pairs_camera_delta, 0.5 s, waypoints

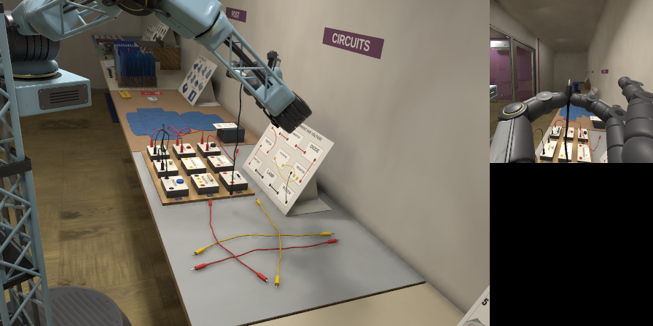R -1 -297 1214, -42 -61 67, 88 -10 46, 3, tips 0 -19 159, 30 93 177, 0 8 162, -30 93 177. Base. Camera 712, 8 -92 -39

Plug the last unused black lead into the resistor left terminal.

grip=-3 thumb thumb_x=+0 thumb_y=+9 thumb_z=-6 index index_x=+0 index_y=+0 index_z=+0 middle middle_x=+0 middle_y=-14 middle_z=-10 ring ring_x=+0 ring_y=+0 ring_z=+0 | base forward=+0 left=+0 turn_left=+0.0
